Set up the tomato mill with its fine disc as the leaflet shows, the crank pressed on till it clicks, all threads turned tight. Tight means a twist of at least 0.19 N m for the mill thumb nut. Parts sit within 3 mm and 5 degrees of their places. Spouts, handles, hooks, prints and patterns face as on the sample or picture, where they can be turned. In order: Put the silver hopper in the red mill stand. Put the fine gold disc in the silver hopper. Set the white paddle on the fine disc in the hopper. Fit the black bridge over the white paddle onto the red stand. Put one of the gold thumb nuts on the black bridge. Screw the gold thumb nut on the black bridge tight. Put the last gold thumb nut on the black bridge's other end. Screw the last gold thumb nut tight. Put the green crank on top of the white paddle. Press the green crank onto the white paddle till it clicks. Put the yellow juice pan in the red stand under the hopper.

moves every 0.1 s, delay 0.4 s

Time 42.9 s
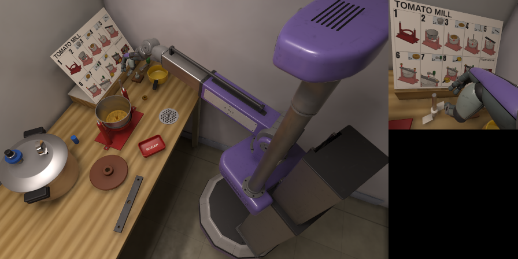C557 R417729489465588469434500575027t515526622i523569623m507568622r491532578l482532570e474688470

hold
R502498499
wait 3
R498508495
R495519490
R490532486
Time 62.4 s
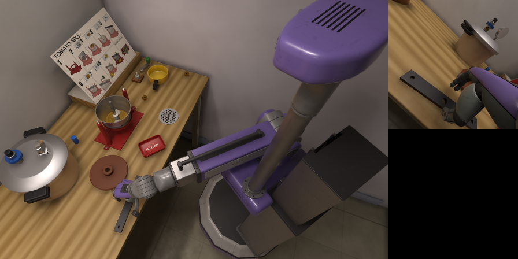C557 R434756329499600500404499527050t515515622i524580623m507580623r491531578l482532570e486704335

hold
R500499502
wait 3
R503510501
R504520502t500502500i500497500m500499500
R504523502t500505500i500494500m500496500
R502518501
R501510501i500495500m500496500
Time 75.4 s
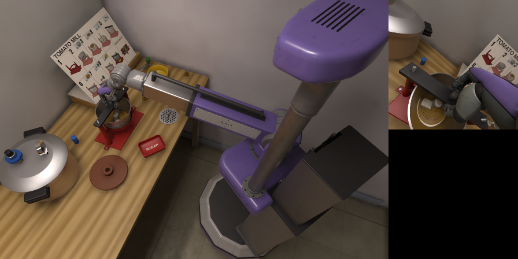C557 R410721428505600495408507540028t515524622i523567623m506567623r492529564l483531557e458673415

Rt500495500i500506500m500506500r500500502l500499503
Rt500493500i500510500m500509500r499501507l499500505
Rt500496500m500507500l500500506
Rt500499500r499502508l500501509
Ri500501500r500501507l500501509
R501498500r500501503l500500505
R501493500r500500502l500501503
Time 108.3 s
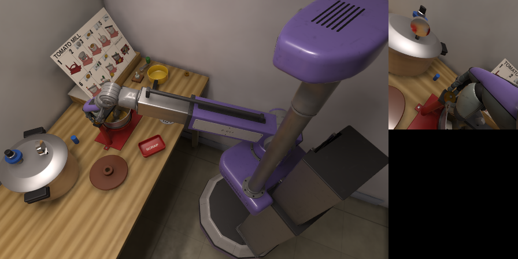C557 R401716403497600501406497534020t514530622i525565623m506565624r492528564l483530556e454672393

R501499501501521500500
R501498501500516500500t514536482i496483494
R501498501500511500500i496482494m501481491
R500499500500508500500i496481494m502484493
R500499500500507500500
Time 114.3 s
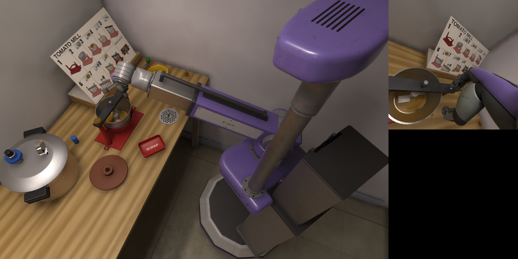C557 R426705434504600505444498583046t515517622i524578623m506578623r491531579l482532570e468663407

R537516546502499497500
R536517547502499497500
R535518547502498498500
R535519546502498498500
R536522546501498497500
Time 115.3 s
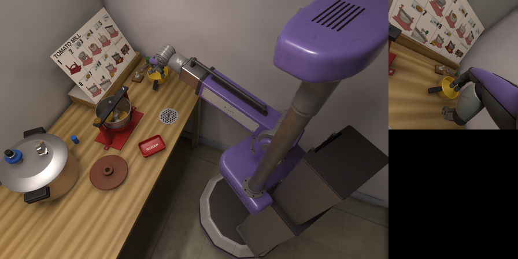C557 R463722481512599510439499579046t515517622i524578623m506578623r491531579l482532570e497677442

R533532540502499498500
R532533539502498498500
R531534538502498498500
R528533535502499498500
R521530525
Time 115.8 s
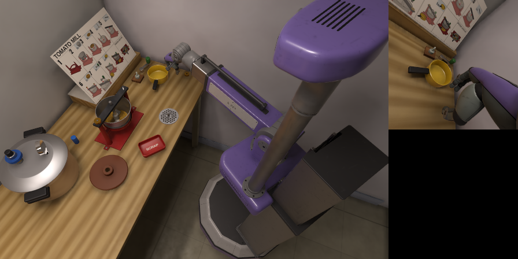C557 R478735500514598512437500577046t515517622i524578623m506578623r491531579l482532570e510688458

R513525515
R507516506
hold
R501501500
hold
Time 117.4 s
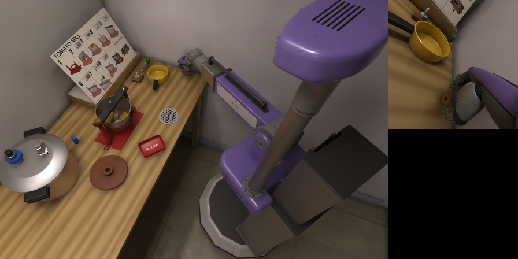C557 R495757521518597515435500576046t515517622i524578623m506578623r491531579l482532570e521705473

R502515503t500503500i500498500m500498500
R503519504t500506500i500495500m500495500
R503515503t500506500i500494500
Rt500505500i500493500m500495500
Rt500504500i500493500m500495500
Rt500504500i500493500m500495500
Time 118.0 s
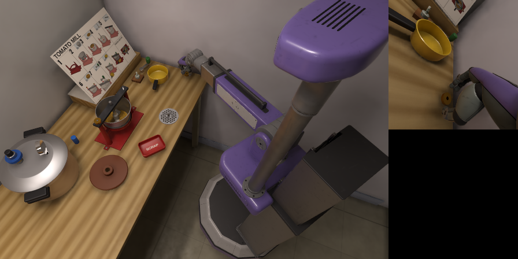C557 R495760521518597515434500575045t515518622i524578623m506578623r491531579l482532570e521708474

R501500500t500504500i500493500m500495500
Rt500505500i500492499m500495500
Rt500500499i500497500m500495500
Rt500504498i499496499m500499499
Rt501512496i499494499m500497498r500499497l501500498
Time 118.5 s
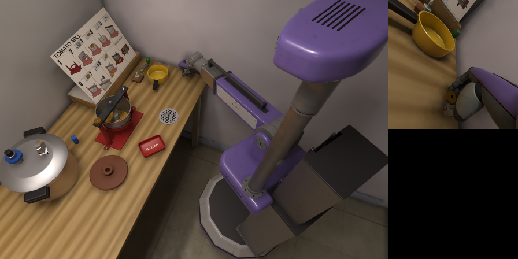C557 R495764522518597516434500575028t515526622i524568623m506570623r491531579l482532570e521711474

Rt502519494i498491498m500494497r500499496l501499496
Rt502520494i498489498m500492497r500499496l502499496
Rt502518494r500499496l502499496
Rr500499496l502500496
Rr500499496l501499496
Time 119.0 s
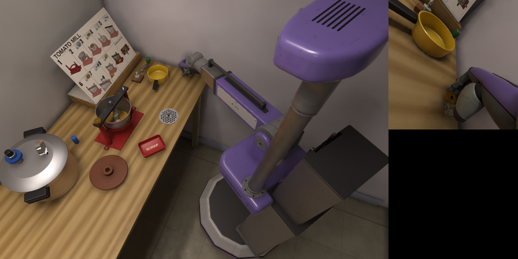C557 R495764522518597516434500575024t515527622i524565623m506566623r491531578l482532570e521711474

Rr500499496l501499496
Rr500499496l500500497
R501492500r500499496l500500498
R501479500t503518494r500499496l500500498
R501470500r500500496l500500498
R501468499
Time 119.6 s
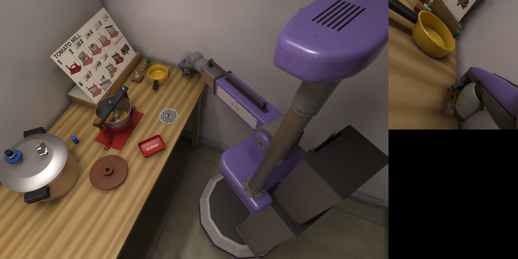C557 R495764522518597516434500575022t514528621i524564623m506566622r492529571l484530561e521711474

R500475500r500500497l500501499
R500485500
Rr500500497
hold
hold
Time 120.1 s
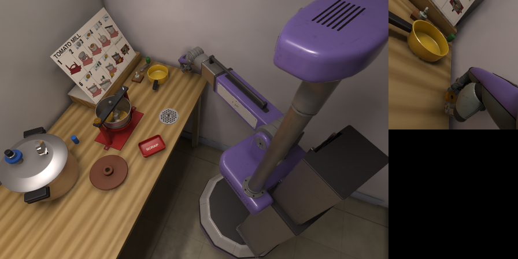C557 R495755522518597516434500575022t515528622i524564623m506566622r492528566l483530557e521704474

R493492492500496500500t503515496i499491498m499493498
R484484483500492500500t503513496i499492498m499494498
R474477473500487500500t502512497i499493499m500495499
R467474467499484501500t501512497m500496499
R463474463499482502500t501511497i499494499m500497499
R462474462499481502500
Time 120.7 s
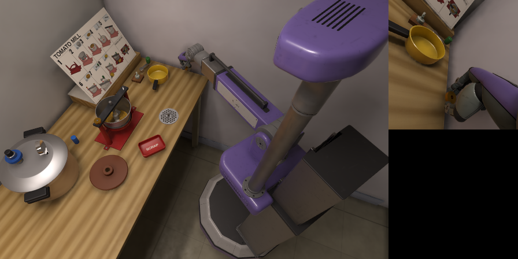C557 R495751522518597516434500575022t515528622i524564623m506566622r492528564l483531556e521700474

R462475462499481501500t501511497
R462475462499480501500t501510497i499495499
R461476461498480502500
R461477461498480502500
R461477462498481501500
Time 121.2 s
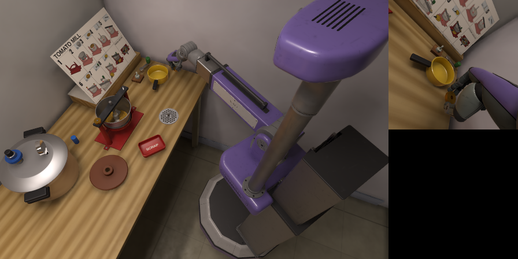C557 R478739506512597519416500555023t515527622i524564623m506566623r492528564l483531556e513691465

R462477462498481501500m500497499
R461477462498480502500
R461477462498480502500
R461477462498480501500
R461476462498481501500
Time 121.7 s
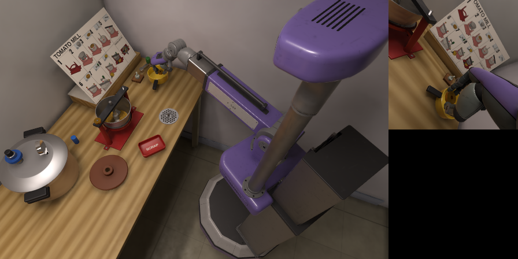C557 R459728488505598520403499526023t515527622i524564623m506566623r492528564l483531556e502682457

R461477462498480501500
R461477462498480501500
R462478463498481501500
R465481466498483501500
R474492474499487500500
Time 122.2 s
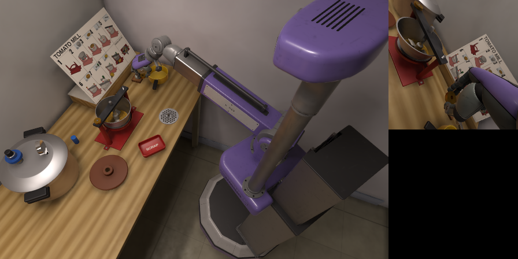C557 R439718470497598518400498494023t515527622i524564623m506566623r492528564l483531556e488673452

R484504484499491500500
R493508491
R498504497499498501500
hold
R501499500
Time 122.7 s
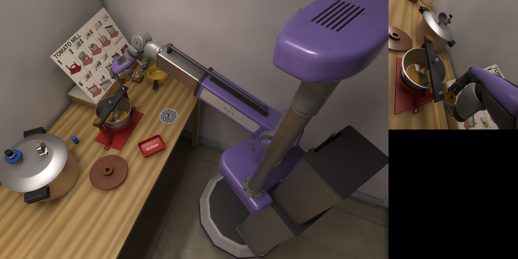C557 R421709454492599515406498466023t515527622i524564623m506566623r492528564l483531556e471666447

hold
hold
hold
R504499499501500500500
R506500498503500500500
R506500497
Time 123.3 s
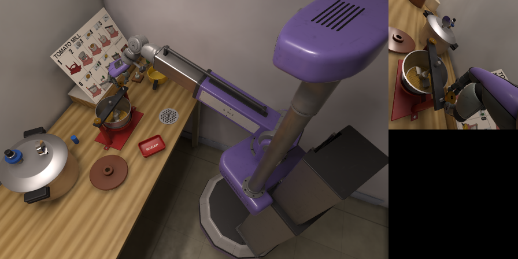C557 R419712452491599513408497461023t515527622i524564623m506566623r492528564l483531556e469668447

R504499498502500500500
hold
hold
hold
hold
R502500499
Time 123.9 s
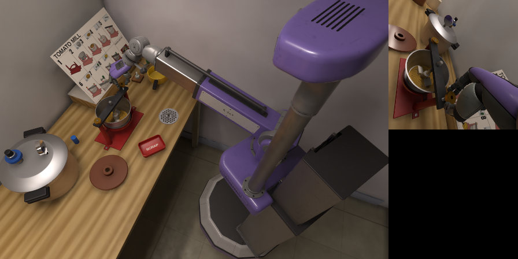C557 R420712451491598516408498461023t515527622i524564623m506566623r492528564l483531556e470668445

R502502499
R502504499
R501504500
R501504500
R502504500
R502504500
R502504500
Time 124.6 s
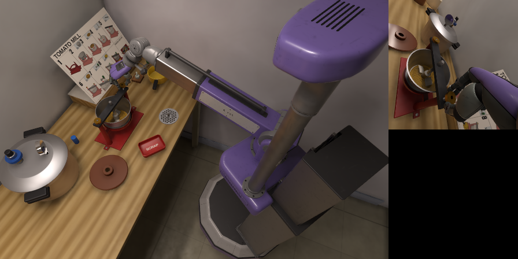C557 R421714451491598516408498461023t515527622i524564623m506566623r492528564l483531556e471669444

R501504500
R501503500
R501498500
hold
hold
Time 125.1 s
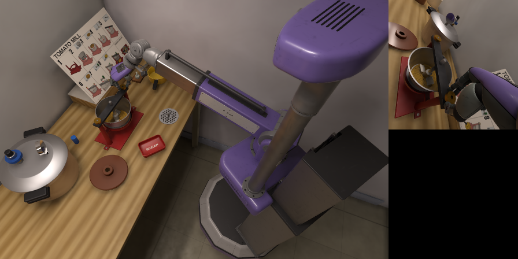C557 R421716451491598516408498461023t515527622i524564623m506566623r492528564l483531556e471671444

hold
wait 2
R501499500500508500500t501509498i499494499
R501499500500515500500
R501499500500520500500t501507499i499495499m501498499
R501499501500521500500i499496499r500501499l501500503
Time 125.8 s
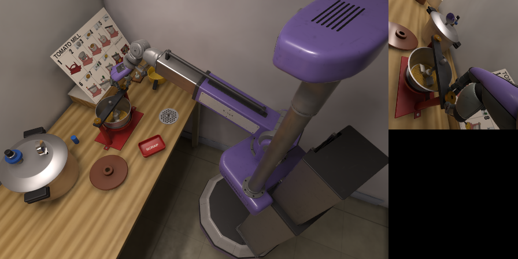C557 R421716451491598516408498461023t515527622i524564623m506566623r492528564l483531556e471671444

R501499501500521500500r500501500
R500499500501521500500i499495499r500501501l501500504
R500499500501521501500t501506498l500500503
R501499500500521501500
R501499501500521500500
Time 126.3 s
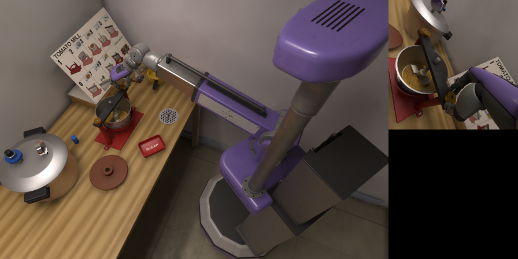C557 R421716451496598517401499483023t515527622i524564623m507566623r492528564l483531556e471671439

R501499501500521500500
R500499500501521500500
R501499501501520500500
R501499501500520500500
R501499501500521500500
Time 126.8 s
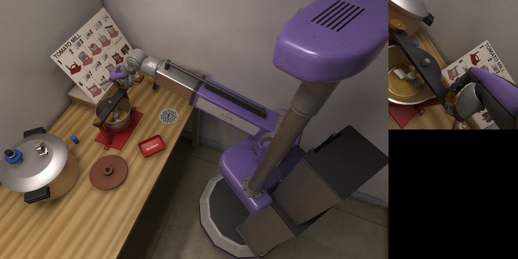C557 R420716451503598518402499522023t516527622i524565623m507567622r492529567l483531559e470671430

R501499501500521500500
R501499501500520500500t500504499i499496499m500498499r499500500
R501499501500513500500t500502500i500499500m500499500r499500500
Rt500499500i500501500m500501500r500500499l500500499
Rr500500499l500500499
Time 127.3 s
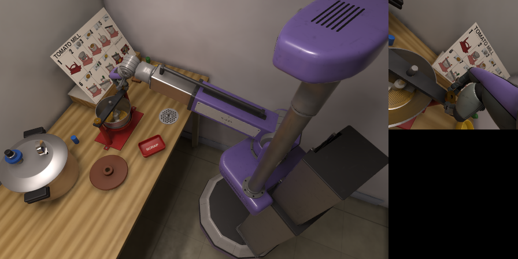C557 R420716451508598516416498554023t516527622i524565623m507567622r492529567l483531559e466671423

Rt500499500i500501500m500501500l501500500
Rt500499500m500502500l500500501
Rt500497500i500503500m500504500
Rt500494500i499508499m500507500r500500503l500500503
Rt499491500i499511499m500509500r500500505l500500506
Rt499494500r500500506l500501505
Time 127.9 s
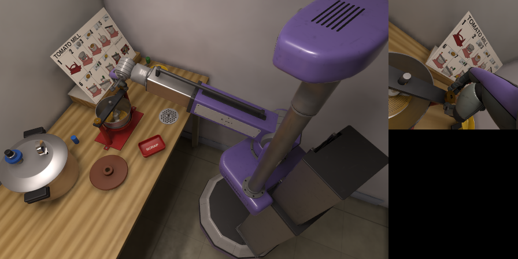C557 R420716452511598515425498566027t516525622i525567623m507568622r492529567l483531559e462671420

Ri500504500r500500505l500501507
Rm499501500r500501503l500501506
Rr499501503l500501502
R502499500498500502500r499501502l500501502
R502499500495500504500r499501502l500501502
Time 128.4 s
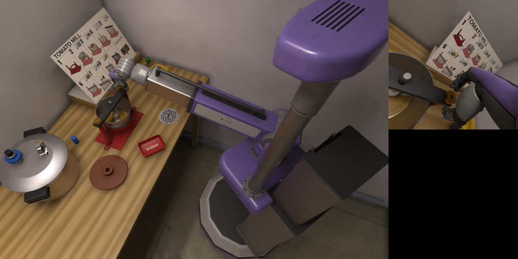C557 R420716452511598515425498566046t515517622i524578623m507578623r492529573l482531564e462671420

R503500501492500506500l500500503
R503500502491500506500l500500501
R504500502491500506500l501500501
R503500501493500505500
R502500501496500503500
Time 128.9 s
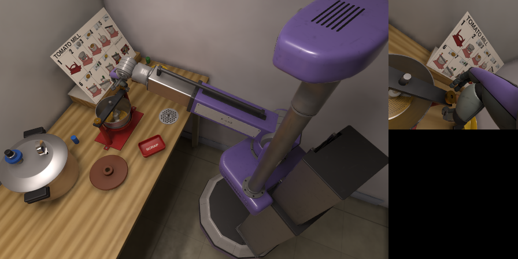C557 R420716451508599511425498566046t515517622i524578623m506578623r491531577l482532569e463671421

hold
R501499500
hold
hold
R497499504
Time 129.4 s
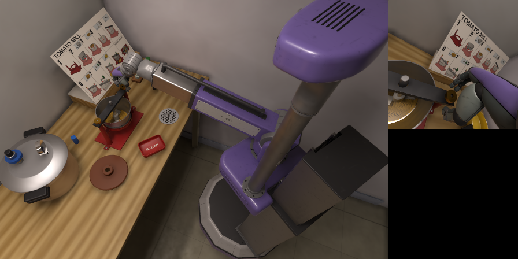C557 R421717452500600500425500566046t515517622i524578623m506578623r491531578l482532570e467671426

R491499507
R486499505500497500500
R484499500500494500500
R484499498500491500500t501503500
R484499501500491501500
R487499506500491501500t499508499
R490500510500491501500t496509498
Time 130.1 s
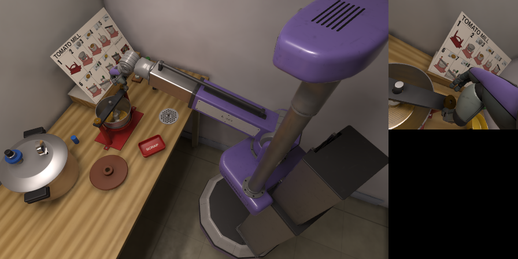C557 R417717453500600500423500564050t514513622i524578623m506578623r491531578l482532570e464671428

R496500512500491500500t494508498
R501500513500491500500t492505499
R506500512500491500500t491501500
R510500509500490500500t491496501
R513500503500490500500t493492501
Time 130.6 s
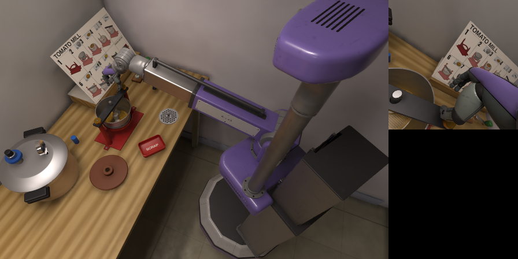C557 R410717454500600500415500553045t521518622i524578623m506578623r491531578l482532570e459671432

R515500499500491501500t496490501
R513500493500491501500t499490501
R512499490500491500500t502491501
R508499486500491500500t504493501
R504499484500492500500t506496501
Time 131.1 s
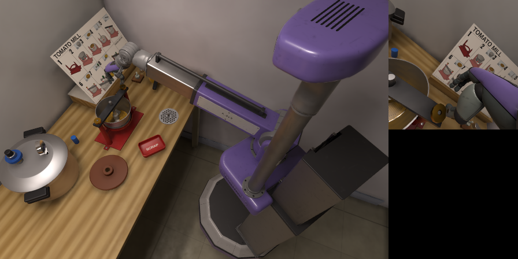C557 R413717458500600500408500539039t510524620i524578623m506578623r491531578l482532570e461671439

R498499484500492500500t507499501
R494499486500492500500t508502501
R489499489500491500500t507504500
R487499493499491500500t504506499
R487499499499491500500t501507499
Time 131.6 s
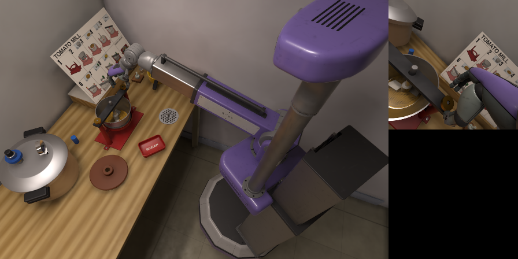C557 R417717453500600500403500525052t510512622i524578623m506578623r491531578l482532570e466671438

R489499504500491501500t498507499
R492499508500491501500t497507499
R496499511500491501500t495505499
R501499513500491500500t492502500
R505500513500491500500t491498500
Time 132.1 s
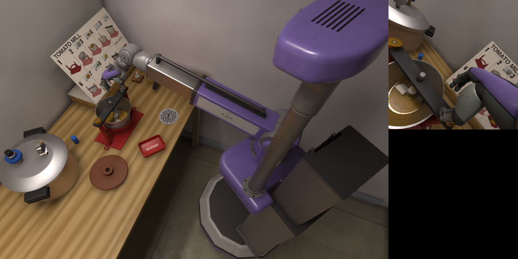C557 R411717449501600500401501511049t520514622i524578623m506578623r491531578l482532570e462671438

R510500510500491500500t491493501
R514500506500491500500t493489502
R516500500500491500500t497487502
R516500495500491500500t501487502
R513500490500492500500t504490501
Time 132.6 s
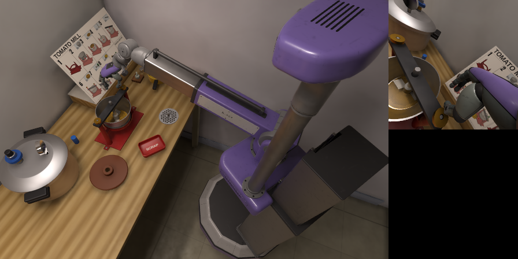C557 R409717453500600500400500498035t517528620i524578623m506578623r491531578l482532570e459671445

R510499486500492500500t506494501
R505499484500492500500t507499500
R501499484500491500500t507502500
R496499486499491500500t506504499
R492499489499491500500t503506499
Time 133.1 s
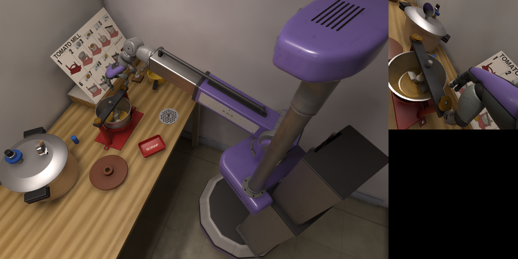C557 R416717452500600500402500482051t509512622i524578623m506578623r491531578l482532570e464671448

R489499494500492500500t501507499
R489499497500492500500t498507499
R492498494t497506499
R497497490t495505499
R510497492500499501500
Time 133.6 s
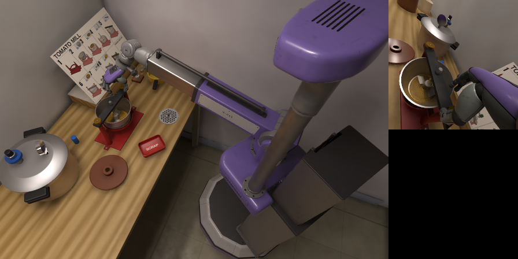C557 R414717445500600500406500467050t519513622i524578623m506578623r491531578l482532570e462671446

R521498500t498499501
R525499511t499497501
R521499519t500499501i500498500m500499500
R514499523499500501500t500503500i500495500m500496500
R509499522499500503500t500504500
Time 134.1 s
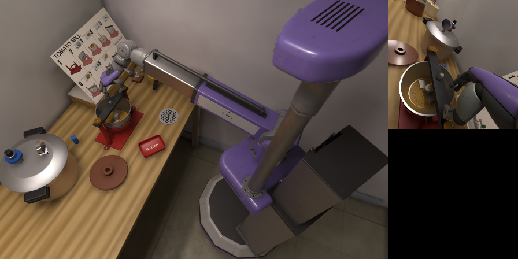C557 R413717442500600500408500462043t516520621i524578623m506578623r491531578l482532570e458671444

R505499515t500501500i499500500m501500500
Rt500505499i499498500m500498500r500500498l501500499
Rt499500500i500499500m500499500r501500500l500500501
Rt500501500i500499500m500499500l500500501
Rt500505500i500497500m500497500r500499498l501500499
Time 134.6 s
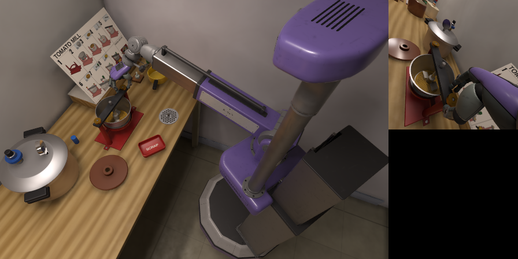C557 R421717450497600499408497461038t515521622i524574623m506575623r491531578l482532570e467672451

Rt500500501i501500500m500500501r499500500l501500500
Ri500501500m500500501
R502499500t500501500i500498500m500498500
R502499500499501500500t500505500i500495500m500494500
Rm500494500
R501498500500501500500t500505500i500495500m500494500
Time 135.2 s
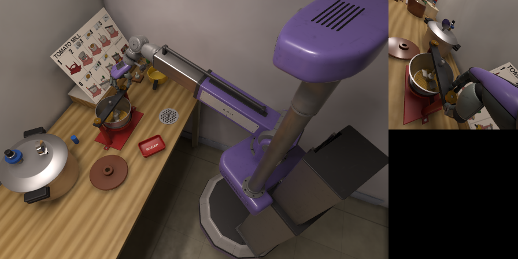C557 R421717451497600499408497461032t515525622i523572623m506573623r492531577l482532570e468672452

R501498500500501500500t500505500i500495500m500499500
R502499500500502500500t500500499i500495500
R502499500t501508497i499497499m500494498r500500499
Rt502521492i498491497m499486495r501499496l501500497
R501499500500501501500t503527489i498487496m499483493l502499496
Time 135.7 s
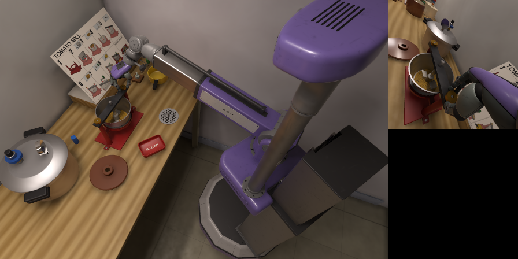C557 R421717451497600498407497463025t515528622i524567623m506568624r491531579l482532570e468672453

R502499500500502501500m499485494r500499496
R502498500500505500500t503526489i498487496m500485494r500499496l502499496
R501498500500507500500t503527489r500499496l501499496
R501498500500511500500i498486497m500484494r500499496l501499496
R502498499500516500500t503528488i498485496r500499496l501500497
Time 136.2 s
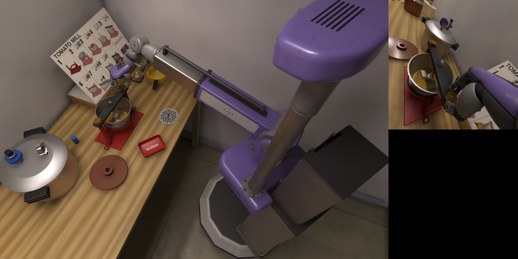C557 R421717451497600498407496464021t515529621i524565623m506567623r492531576l483531567e468672452

R502498499500520500500m499483493r500499496l501500497
R501498499501521500500t503529487r500499496
R501498500501521500500t504532485i497483495m500481492r500499496l500500498
R501498500500521500500t504534483i497482494m500480491r500500496
R502498500500520501500l500501499
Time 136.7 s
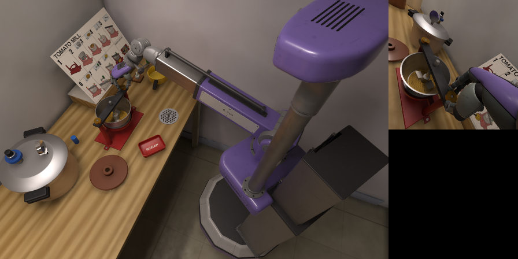C557 R421717451497600499402496479021t516530622i524565623m506567623r492529571l484530561e470672448

R502498500500520501500r500500497l500501499
R501498500501521500500r500500497
R501498500500521500500
R501498500500521500500
R501498500500520500500
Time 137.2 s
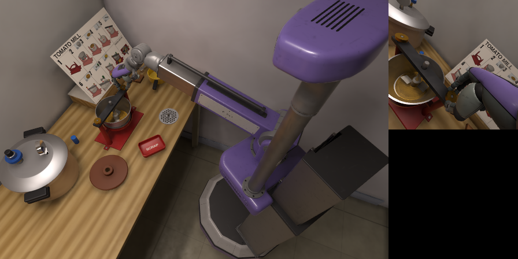C557 R421717451496600500401496516020t515530621i525565623m505566623r492528566l483530557e473672439

R501498500501521500500
R502498500501521500500
R502498500500521500500
R502498501500520500500
R501498501500520500500
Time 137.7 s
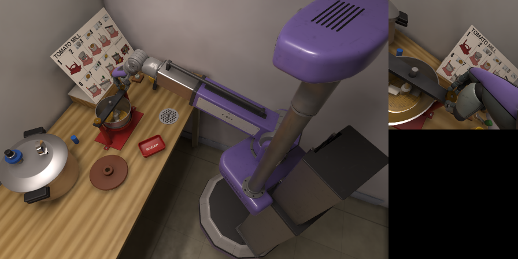C557 R421717451497600501413497549020t516530622i525565623m505566623r492528565l483531556e471672431

R502498501500521500500
R502498500500521500500
R502498500500521500500t502534483i496481494r500501498
R501498500500521499500
R502498501500521499500
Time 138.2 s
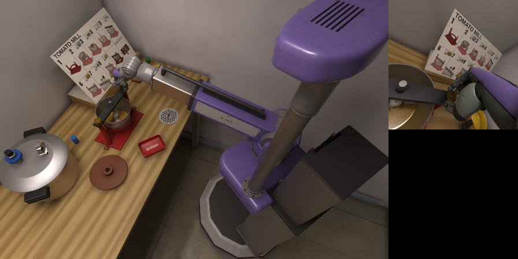C557 R421717451497600502434496575020t516530622i525565623m505566623r492528565l483531556e467672423

R502498501500520500500
R502498501500520500500
R502498501500521500500
R502498501500521499500
R502498501500521499500
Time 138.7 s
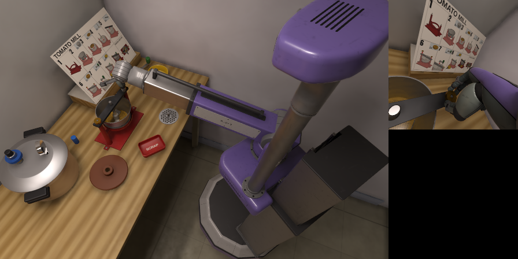C557 R421717451499600503464497593020t516530622i524565623m505566623r492529564l483531556e459672418

R502498501500521499500
R503498500500521500500
R503498500500521500500
R503498501500521500500
R503498501500521499500t501534483
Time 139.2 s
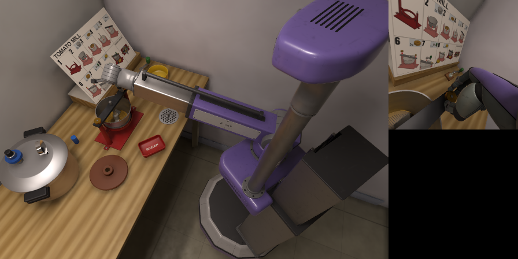C557 R420717451500600503498497600020t516530622i524565623m505565623r492529564l483531556e450672415

R503498501499521499500
R503498501499520499500
R503498501499521499500
R503498500500521499500
R503498500500517500500
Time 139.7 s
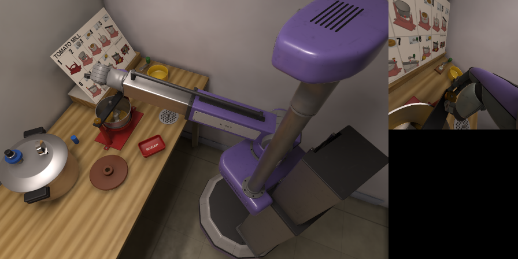C557 R420717451501600504532496595020t516530622i524565623m505565623r492529564l483531556e440672415

hold
Rt500535483
R503498500499500499500
hold
hold
